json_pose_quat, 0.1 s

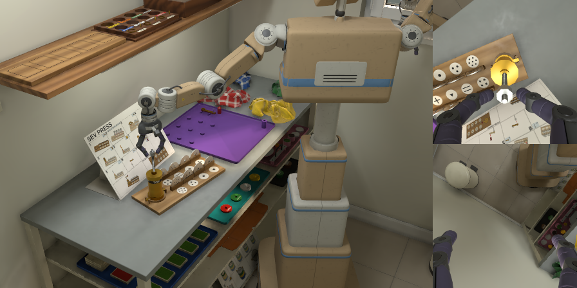R 360 -388 417, 0 0 -100, 0 100 0, 126, tips 0 -74 146, 0 74 147. L -250 725 239, 0 0 -100, -50 86 0, 30, tips 0 24 146, 0 -23 146. Base. Camera -1859 436 1285, 85 2 -53, 2 -100 0
{"right": {"position": [0.360, -0.388, 0.417], "rotation": [0.001, 0.000, -1.000, 0.001], "gripper": 0.126, "thumb": [0.000, -0.074, 0.146], "index": [0.000, 0.074, 0.147]}, "left": {"position": [-0.250, 0.725, 0.239], "rotation": [0.002, 0.260, -0.966, -0.002], "gripper": 0.030, "thumb": [0.000, 0.024, 0.146], "index": [0.000, -0.023, 0.146]}, "base": [0.000, 0.000, 0.000]}

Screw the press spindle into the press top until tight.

{"left": {"position": [-0.250, 0.724, 0.239], "rotation": [0.000, 0.262, -0.965, -0.001], "gripper": 0.031, "index": [0.000, -0.024, 0.146]}}
